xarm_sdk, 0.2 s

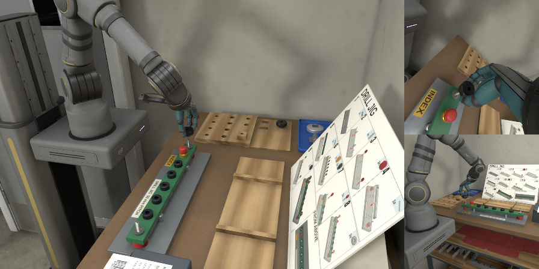R 396 -24 109, 0 0 -100, 21 98 0, 29, tips 13 18 104, 20 60 105, 5 59 105. Base. Camera 666 -793 534, -25 84 -48, 96 26 -4
arm.set_servo_cartesian([396.0, -24.2, 108.6, -179.8, 0.3, 168.1])
arm.set_gripper_position(306)
arm.move_thumb(12.7, 17.5, 104.3)
arm.move_index(19.9, 59.6, 105.1)
arm.move_middle(5.4, 58.7, 105.4)
base.move(0.0, 0.0, 0.0)

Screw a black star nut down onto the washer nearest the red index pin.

arm.set_servo_cartesian([396.5, -24.5, 103.8, -179.8, 0.3, 168.1])
arm.set_gripper_position(154)
arm.move_thumb(13.8, 34.2, 100.4)
arm.move_index(18.8, 50.8, 103.2)
arm.move_middle(5.2, 50.9, 103.1)
base.move(-0.1, 0.0, 0.0)
